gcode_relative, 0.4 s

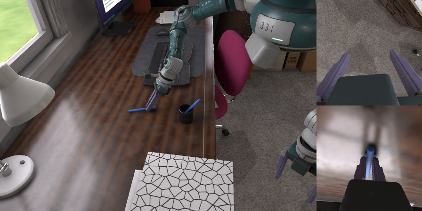R 430 -321 786, 43 -27 -86, 53 85 0, 10. L 397 295 878, 0 0 -100, 0 -100 0, 80. Camera 872 387 1486, -44 -63 -64, -78 62 -7

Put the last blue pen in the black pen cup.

T1 G91 G1 X-14.8 Y30.4 Z50.6 A6.5 B8.0 C-2.3 S0.4
